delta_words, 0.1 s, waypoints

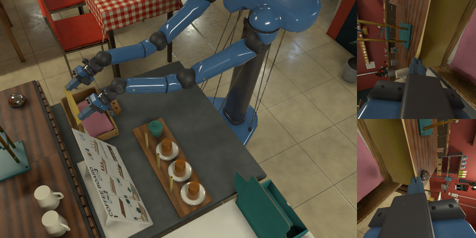R -500 1167 1036, -77 49 -41, -43 -87 -23, 2. L -408 1168 864, -77 49 -41, 43 87 23, 2. Base. Camera 2130, 2 81 59, 100 -3 0

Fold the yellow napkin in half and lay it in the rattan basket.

R left 3 down 15 near 2 tipaway 0 close 2 L left 4 down 15 near 3 tipaway 0 close 2 B500500500
